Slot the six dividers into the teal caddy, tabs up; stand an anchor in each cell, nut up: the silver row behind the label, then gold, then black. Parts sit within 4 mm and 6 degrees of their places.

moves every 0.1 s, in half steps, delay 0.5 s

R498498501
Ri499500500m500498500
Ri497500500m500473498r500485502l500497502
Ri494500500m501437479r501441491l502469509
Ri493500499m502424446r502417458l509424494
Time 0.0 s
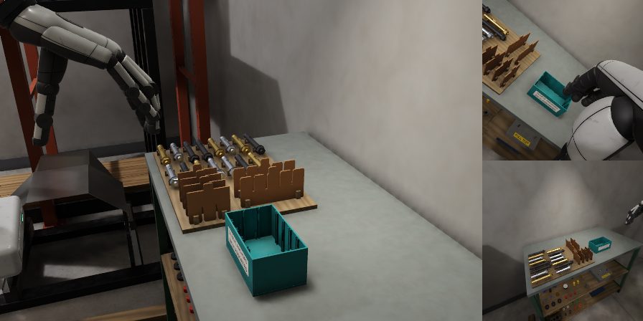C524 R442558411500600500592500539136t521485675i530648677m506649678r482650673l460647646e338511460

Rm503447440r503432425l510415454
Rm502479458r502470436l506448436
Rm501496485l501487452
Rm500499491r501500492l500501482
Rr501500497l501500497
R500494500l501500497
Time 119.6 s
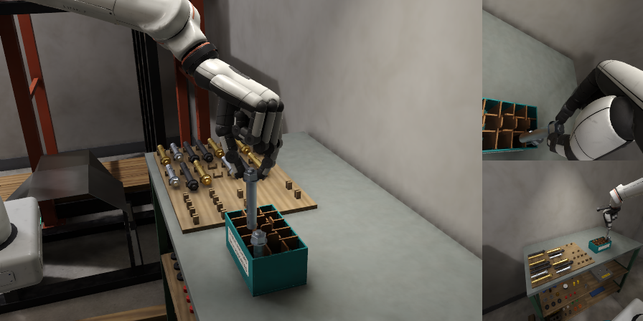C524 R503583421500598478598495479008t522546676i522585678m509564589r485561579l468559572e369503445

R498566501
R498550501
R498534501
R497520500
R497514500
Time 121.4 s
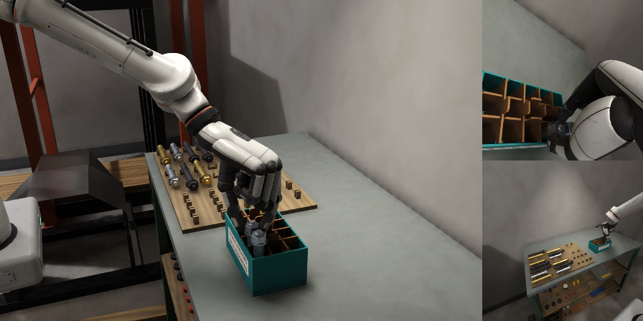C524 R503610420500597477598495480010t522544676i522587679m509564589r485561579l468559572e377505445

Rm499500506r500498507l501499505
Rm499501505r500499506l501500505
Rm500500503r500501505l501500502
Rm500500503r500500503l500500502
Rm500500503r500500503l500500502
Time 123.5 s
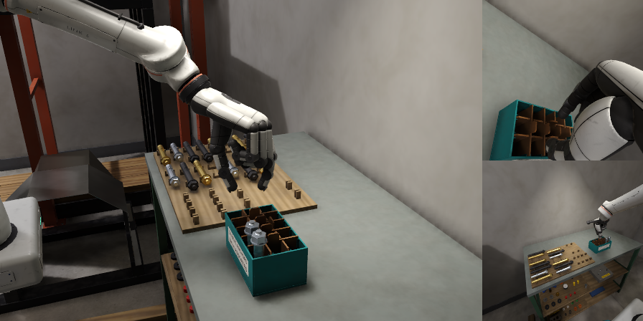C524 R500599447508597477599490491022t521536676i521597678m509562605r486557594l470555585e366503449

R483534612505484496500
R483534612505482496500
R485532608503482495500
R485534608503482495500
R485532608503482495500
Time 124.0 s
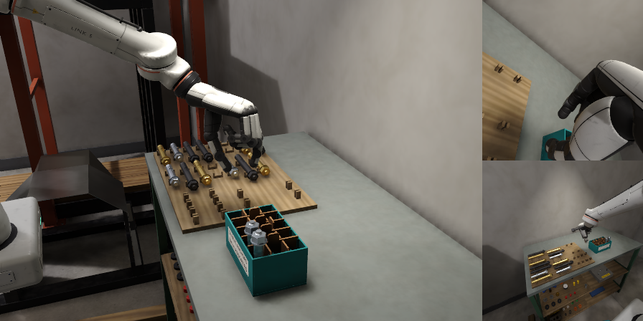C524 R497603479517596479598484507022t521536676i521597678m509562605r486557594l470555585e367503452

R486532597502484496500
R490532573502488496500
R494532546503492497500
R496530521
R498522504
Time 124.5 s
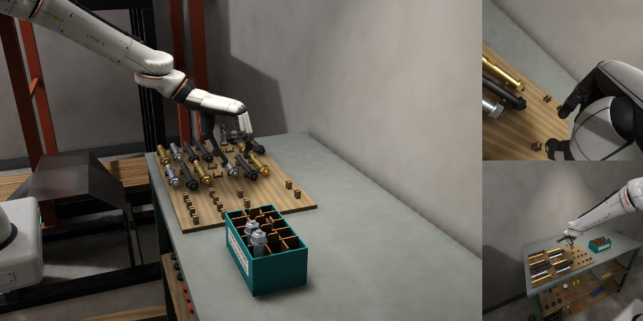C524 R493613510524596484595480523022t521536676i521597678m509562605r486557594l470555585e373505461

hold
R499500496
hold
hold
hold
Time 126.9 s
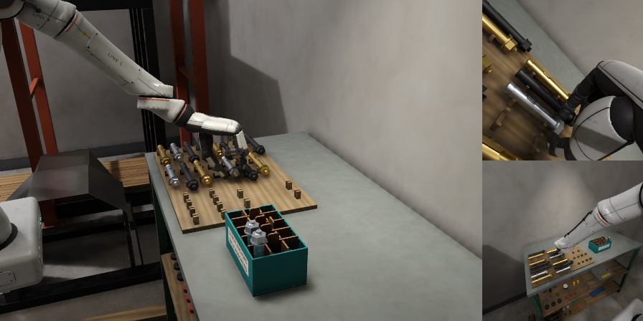C524 R492630525528595488592476530014t521541676i522591678m509561605r486557593l470555584e382510469

Rt501513497i502488497m500500495r500500496
Rt501513497i502488497m500500495r500500496l501501496
Rr500500496
Rm500500496r500501496l501501497
Rm500500496r500501496l500501497
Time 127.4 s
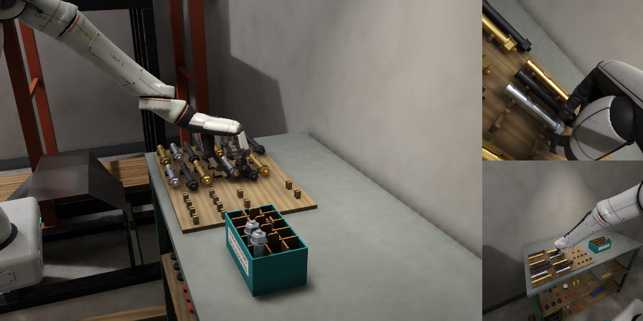C524 R493630525528595488592477530007t521545676i522587677m509562602r486557591l470556582e383510470

Rm500500496r500501496l500501497
Rm500500496r499501496l500501497
R499496498501500502500m500501496r499501497l500501497
R500484497508500509500
R503472497514498514500m500502498r500502498
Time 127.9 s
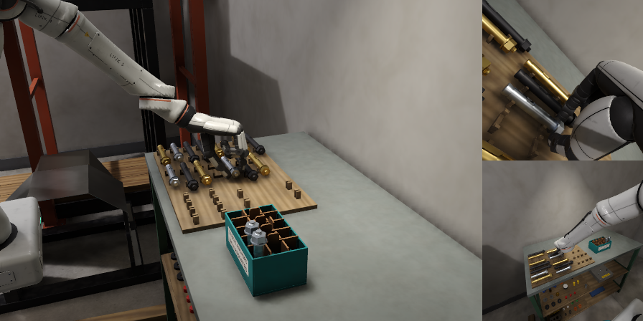C524 R493630525528595488592476530007t521546676i522586678m509562595r486558585l470558577e383510470

R505468496516496513500
R503472497514498511500
R502478499512500511500
R502478499510498510500
R502478499510498510500
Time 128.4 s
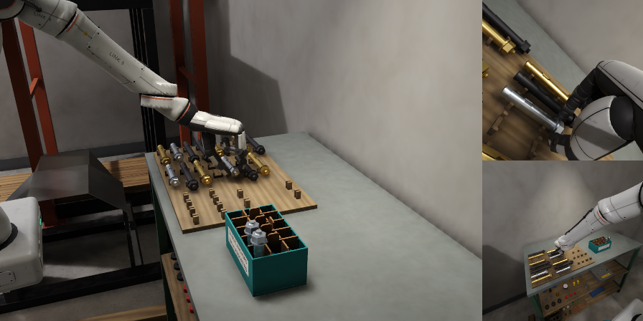C524 R493628525523597493593481530007t521546676i522586678m509563590r486559580l469559573e382509467

R500480497510500510500
R500480500510500510500
R500480500512498508500
R500482500510498510500
R500480503512498511500
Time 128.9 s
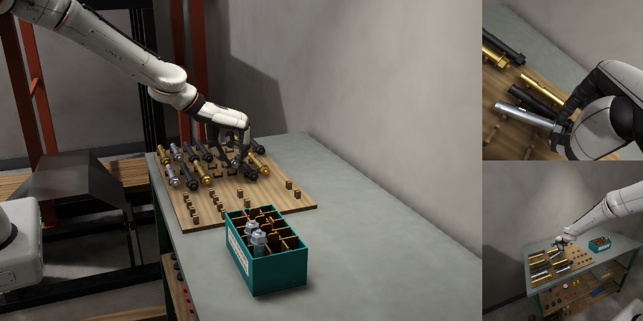C524 R493622526512599504595487530008t521546676i522586678m510564589r486560580l469559572e381508464

R497470515516498513500
R492458525518498516500t503511497i502488496r499501499
R487452541513498513500
R481454556
R477464557
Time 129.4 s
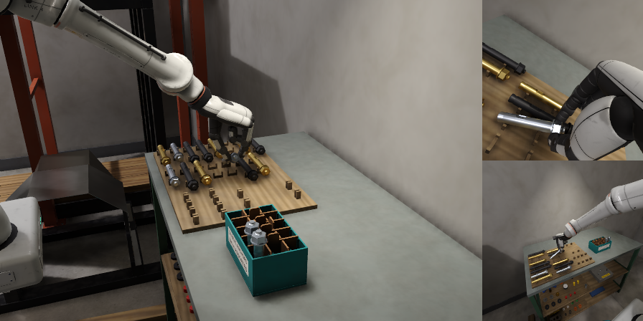C524 R493618528503599514595493530008t521546676i522586678m510564589r486560580l469559572e381508462

R481470546
R489462527
R495448509
R500440484
R505440462
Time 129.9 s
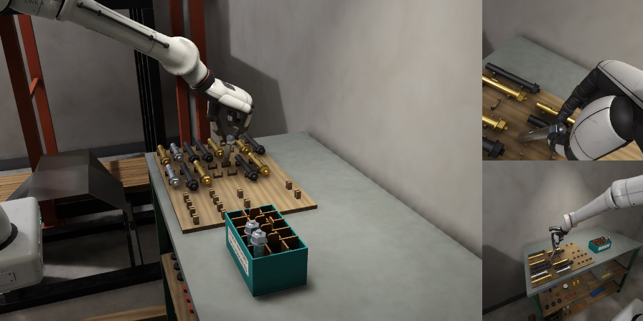C524 R488608540494597522595498531008t523546676i523586677m510564589r485561579l469559572e380507463

R508450440497504500500t500512496
R507458422493510501500
R501468409487516500500
R499478403482520500500
R498482396479522499500
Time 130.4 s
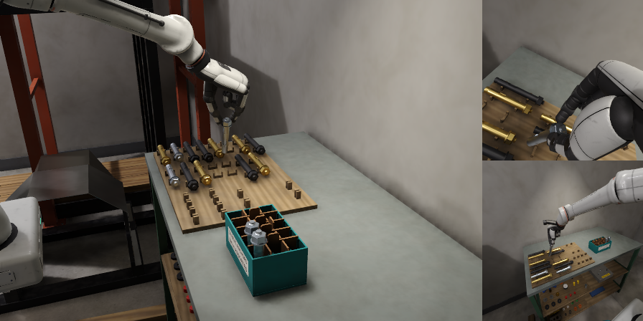C524 R488595540495597522595498531008t523546676i523586677m510564589r485561579l469559572e376506460

R498484396479522499500
R498484399477522500500
R499484398477522500500
R499484398477522500500
R498484396477524500500
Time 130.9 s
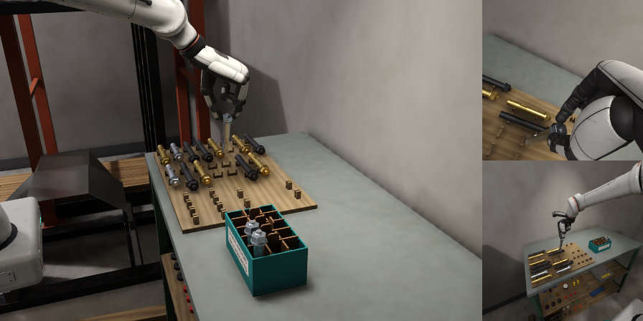C524 R489587515498599511599500516008t522546676i523586677m510564589r485561579l469559572e367503454

R501484399477522500500
R504486397479522499500
R508490396482518500500
R512492397484512500500
R521494398490508500500
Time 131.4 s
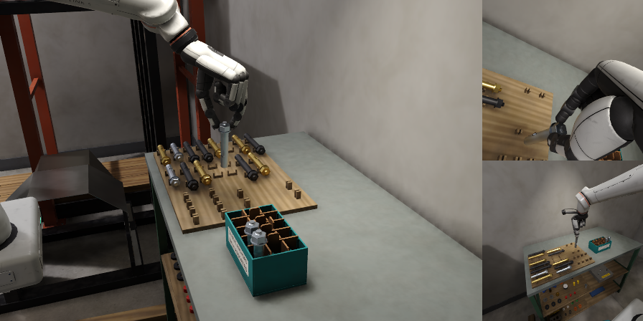C524 R489583487499600494600501494008t522546676i523586677m510564589r485561579l469559572e361502450

R528498395
R530500401
R528500408
R523500420496502498500
R520500435
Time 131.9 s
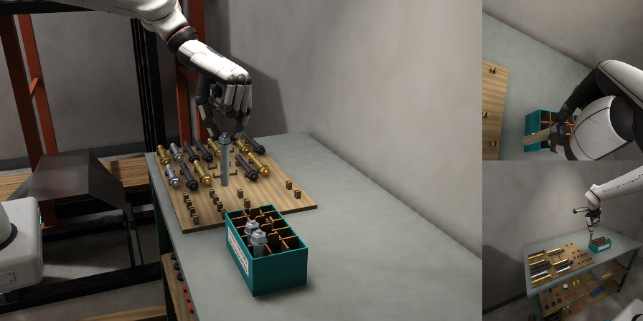C524 R492581458497598481598499480008t522546676i523586677m510564589r485561579l469559572e361502449

R515500455
R509498470
R503496485
R499496496
hold
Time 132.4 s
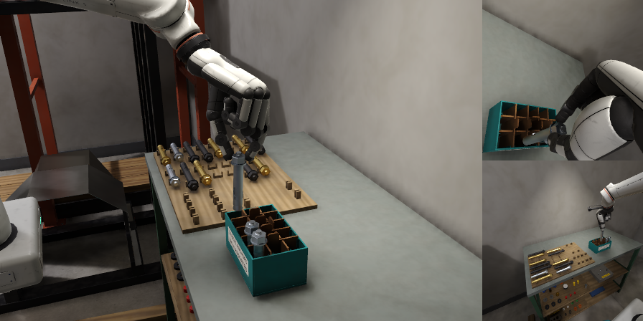C524 R499582435497598480598499479008t522546676i523586677m510564589r485561579l469559572e366503447

hold
hold
hold
R497498503
hold
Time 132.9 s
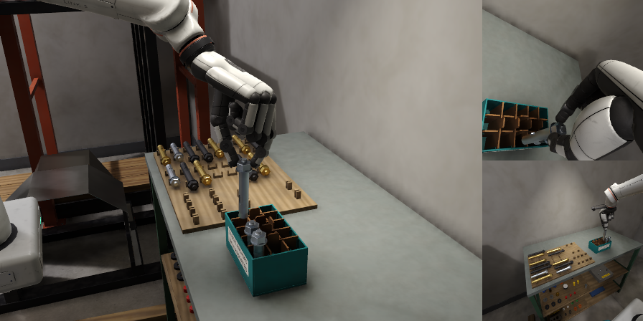C524 R500582431497598479598498479008t522546676i523586677m510564589r485561579l469559572e367503447

Rt501511497i501488496
hold
hold
hold
R498498501
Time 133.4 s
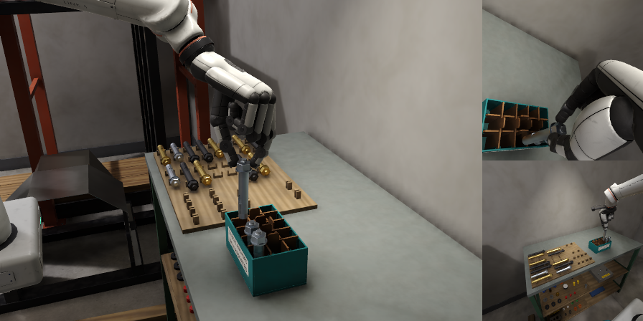C524 R500582431497598479598498479008t522546676i523586677m510564589r485561579l469559572e367503447

hold
hold
hold
R499500496500500497500
R499502493
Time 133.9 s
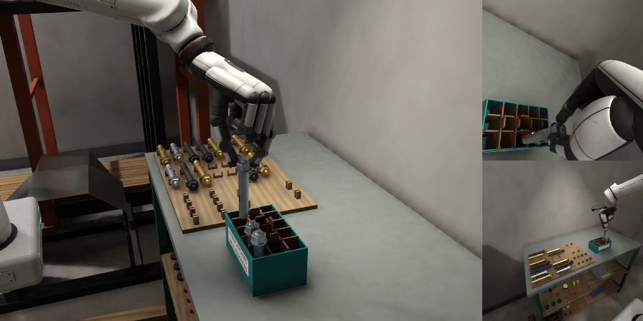C524 R500582431497598479598498479008t522546676i522586677m510564589r485561579l469559572e367503447

R498504491502500496500
R499508493501500494500
R499522496
R499536498
R499556498
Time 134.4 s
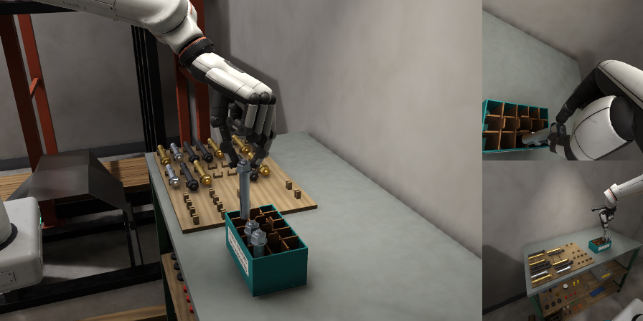C524 R500582430498598479598497479008t522546676i522586677m510564589r485561579l469559572e366503447

R499568498
R497574500
R498566501
R498550501
R497532500
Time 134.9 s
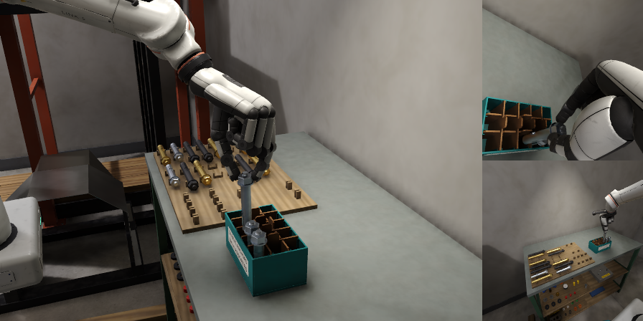C524 R501591429501598480598495479008t522546676i522586677m510564589r485561579l469559572e368503446

R497520500
R497514500
hold
hold
hold
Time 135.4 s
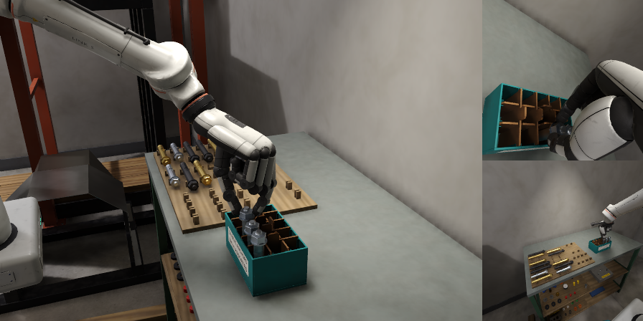C524 R501608429500598480598495479008t522546676i522586677m510564589r485561579l469559572e373504446

R497504500t500506499i501494498
Rt500499500i500499500
Ri500501500
Rt501499500i500502500
Rt501499500i500502500
Rt500497500i500502500
Rt499494500i499507500m500497504r500500504l501498504
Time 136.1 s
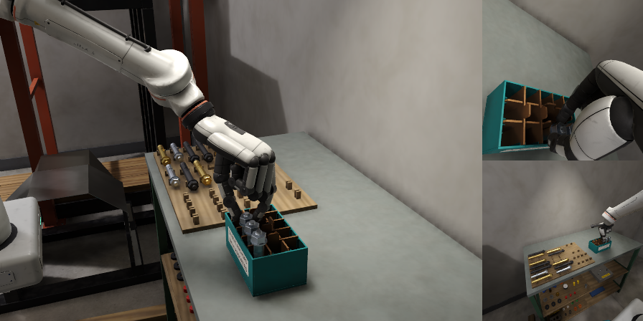C524 R501609429501598479598494479009t522545676i522586677m510564589r485561579l469559572e374504446

Rt499494500m500499505r500498505l500498504
Ri499505500m499499510r500497510l501498508
Rl501498506
Ri500501500m500500504r500500505l500500504
Rm500500503r500500503l500500502
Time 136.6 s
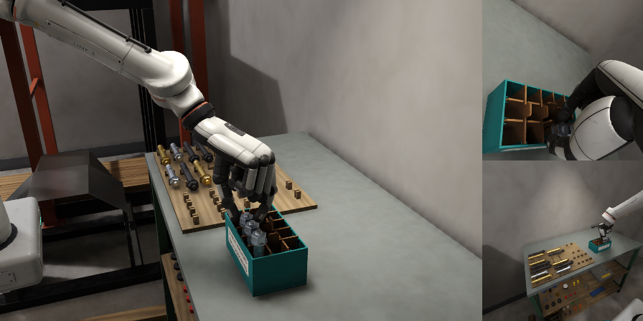C524 R501610429501598479598495479015t522541676i522591677m510563590r485560580l469559573e374504446

Rm500500503r500500503l501500503
Rm500500503l501500502
Rm500500503r500499502l501500502
R500490500m500500503
R500474500
R495458504
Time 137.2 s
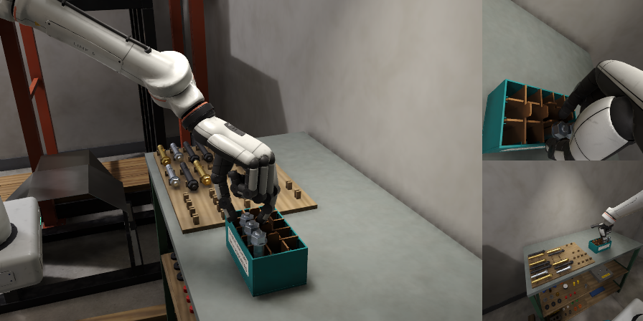C524 R501610429501598479598495479021t521537676i521597678m509562601r486558591l469556582e374504446

R493446511500498500500
R487454529501496502500m500500501
R479474550503496500500
R470490574503492500500
R462498593504490502500
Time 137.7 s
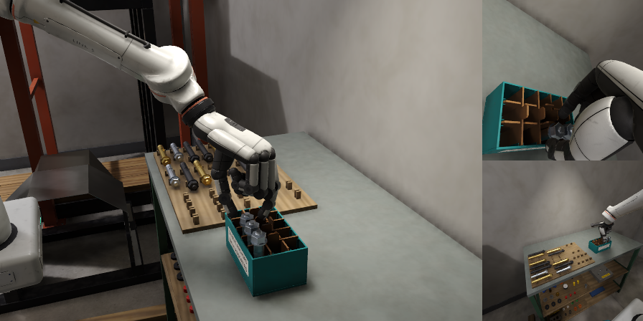C524 R501605430501598479598495479021t521537676i521597678m509561604r486557594l470556585e372504446

R458500604505488503500
R455506609505488503500
R455510609507488502500
R456514608507486502500
R456516608507486502500
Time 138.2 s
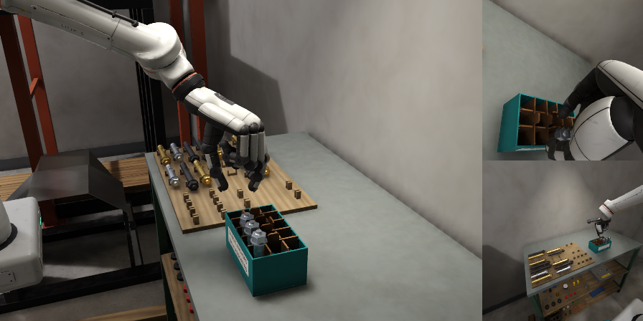C524 R494599446502598482599495484021t521537676i521597678m509561605r486557594l470556585e363502448

R453520610508488504500
R453520610507488505500
R456518608507486505500
R456520611508486504500
R455520609508488504500
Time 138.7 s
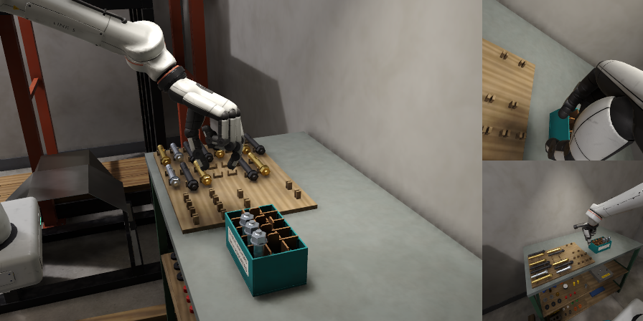C524 R483601476503599485600496496021t521537676i521597678m509561605r486557594l470556585e357502448

R453520607507488502500
R455520609507486502500
R456520608508486504500
R458518606508486504500
R458518606507486502500
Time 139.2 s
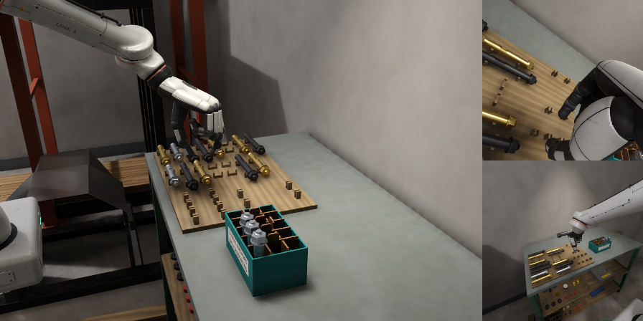C524 R471607506503599490600498508021t521537676i521597678m509561605r486557594l470556585e359502451

R456518608508488501500
R456518605510488502500
R458518604508486504500
R463520594507488502500
R470524571506492501500
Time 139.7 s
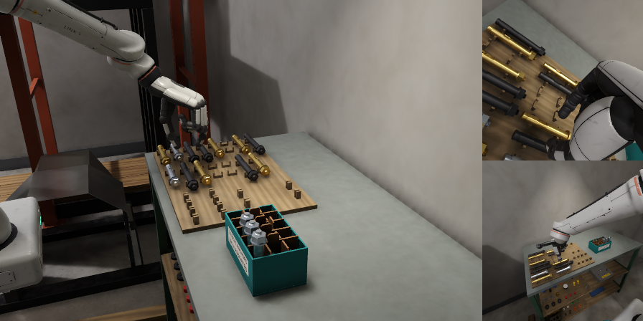C524 R459612537502600494598499520021t521537676i521597678m509561605r486557594l470556585e364503459

R480526545506494501500
R491528520
R498522504
hold
hold
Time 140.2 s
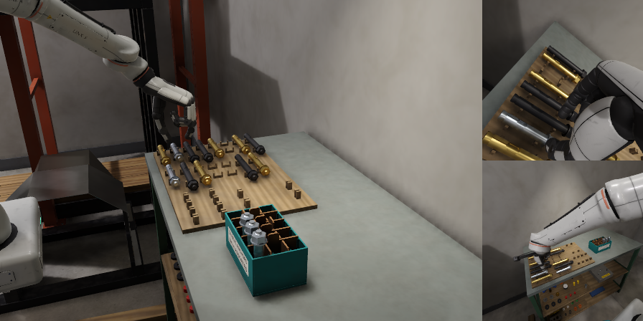C524 R448618563502600499595499530021t521537676i521597678m509561605r486557594l470556585e368507472

hold
hold
hold
R502498496
hold
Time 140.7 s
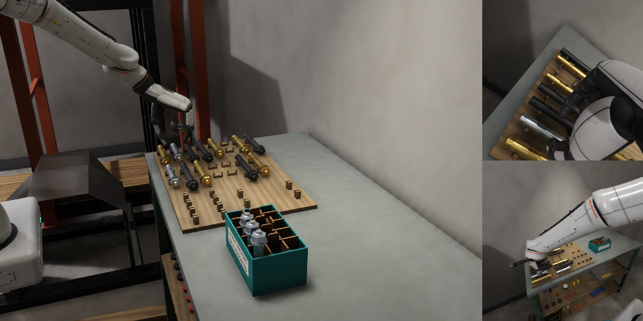C524 R447622566501600501595498531021t521537676i521597678m509561605r486557594l470556585e370508474

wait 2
R497502497t500501500
R497504497t500507500i500493500
R497506497t500499500i500499500
R497506497t500503499i500496499m499501499r500501498l500500499
R499506496t500500501i500499500m499501500r500501500l500499500
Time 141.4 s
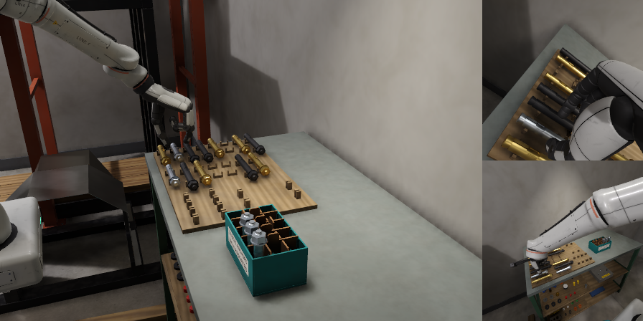C524 R447622566501600501595498531021t521537676i521597678m509561605r486557594l470556585e370508474

R499504496t500502501i500498501
R497504497t500502501i500498501m500500501r500500501
R497506497t500505500i500496500l501500500
R497508497t500502499i500498499
R500510497t500508498i500492498m500500498r500500498l501501498
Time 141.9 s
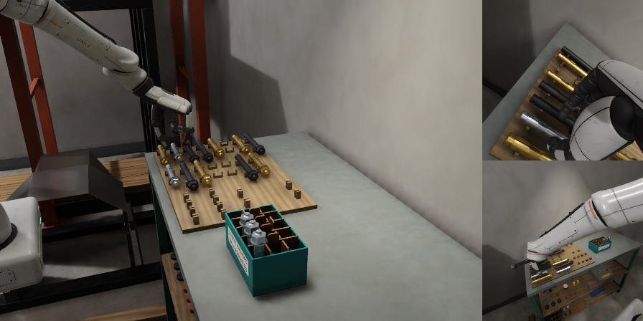C524 R447624566501600501595498531016t521540676i522593677m509562605r486557593l469556584e370508475

R500510497t500502500i500498500m500500501r500499500l501500500
R499510496t500501500i500499500m500500501
R499510496t501506499i501495499m500500497r500500497l500500498
R499510498t500499500i499500500m500501500r500501500l500501500
R499510498t500504499i500496499m500500499r500501499l500500499
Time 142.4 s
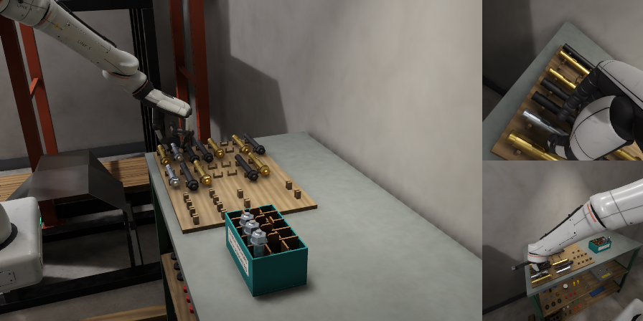C524 R447627566501600501595498531009t522545676i522589677m509562605r486557593l470555584e371508476

R499508498t501507498i501494498m500500496r500500496l500501497
R500504497i501492498r500500496l501501496
Rt501509498m500500495r500500496l501501496
Rt501510497i501492497m500500496r500501496l501501497
Rt501511497i502491497m500500496r500501496l500501497
